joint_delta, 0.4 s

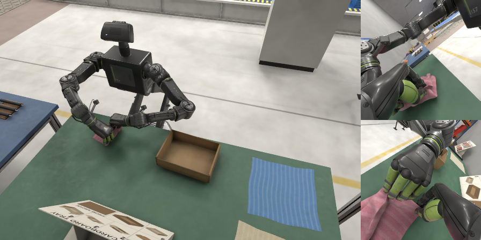R joints 97 -3 -87 51 115 -70 -40, 521 137 49, 0 -6 -100, -3 100 -6, 0, tips 15 35 125, 21 50 125, 6 50 126, -12 47 122, -28 49 109. L joints 62 56 -52 104 126 -64 -52, 427 127 50, 1 -44 -90, -2 90 -44, 0, tips 15 -33 124, 21 -47 125, 4 -47 125, -13 -47 122, -28 -49 109. Torso joints 238. Base. Camera 1098 788 1014, -63 -25 -73, -35 94 -2

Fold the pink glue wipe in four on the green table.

R484467497469490513496500t506543475i496475486m499488493r500500500l500501500 L494517495492486474486500t506460479i497522488m501512493r500500500l500500500 B500500500
